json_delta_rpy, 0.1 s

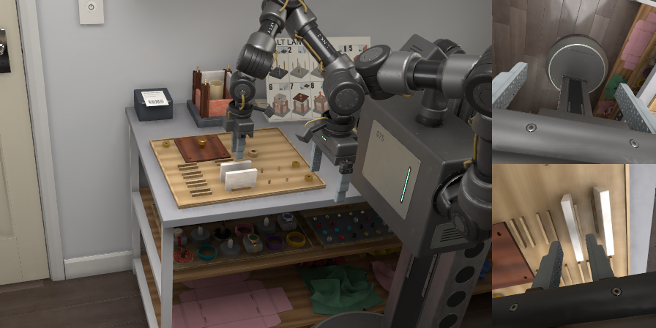R 397 -366 107, 0 0 -100, -1 100 0, 30. L 369 112 307, 0 0 -100, 0 -100 0, 110. Base. Camera 933 1040 982, -32 -79 -52, -94 33 8

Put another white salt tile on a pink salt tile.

{"right": {"position": {"x": 0.0, "y": 0.1, "z": -12.5}}}
